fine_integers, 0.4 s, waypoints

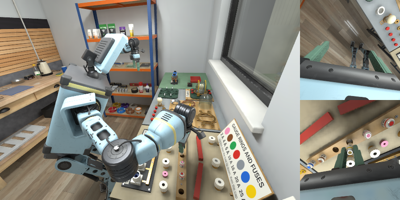R 460 -479 930, 0 0 -100, -79 -61 0, 19. L 479 282 1157, 0 0 -100, 0 -100 0, 110. Base. Camera 164 -874 1461, 30 83 -47, 93 -37 -6
46046,-47865,92995,28201,-13837,69,1936,47864,28193,115687,31410,26,-3,11000,0,0,0

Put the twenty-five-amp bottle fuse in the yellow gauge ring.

40918,-42816,96365,28197,-13825,53,35,47857,28201,115685,31410,26,-1,11000,-9,-1,-1
